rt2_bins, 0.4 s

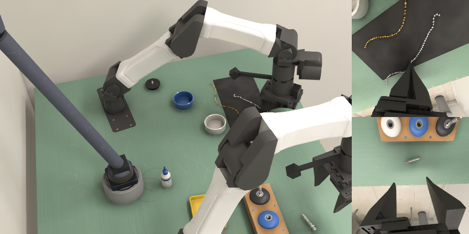R 401 -292 119, -1 3 -100, -4 100 3, 75. L 446 104 14, -1 2 -100, 75 66 1, 1. Camera -91 -924 1166, 18 68 -71, 94 -34 -8

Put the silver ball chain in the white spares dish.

0 128 128 128 128 128 128 0 125 130 136 127 126 128 255
